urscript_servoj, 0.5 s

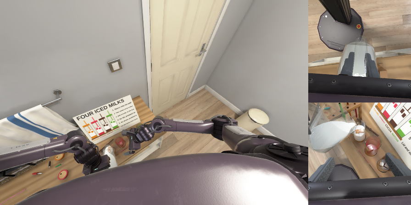R joints 35 26 -81 102 -38 -29 43, 314 126 215, 5 63 -78, 100 -8 0, 110. L joints 68 66 -118 121 -61 -12 -28, 180 251 197, -36 -8 -93, -21 98 0, 22. Torso joints 943. Base. Camera 126 -10 883, 57 -10 -82, -18 -98 0
servoj([0.6100, 0.4524, -1.4069, 1.7808, -0.6551, -0.5008, 0.7551]) # right
rq_move(0) # right
servoj([1.1875, 1.1525, -2.0624, 2.1189, -1.0709, -0.2133, -0.4800]) # left
rq_move(204) # left
set_torso([0.943])
set_base([0.000, 0.000, 0.0000])

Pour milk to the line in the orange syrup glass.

servoj([1.1654, 1.1737, -2.0758, 2.1517, -1.0226, -0.3031, -0.4875]) # left
rq_move(255) # left
set_base([0.000, 0.000, -0.0002])
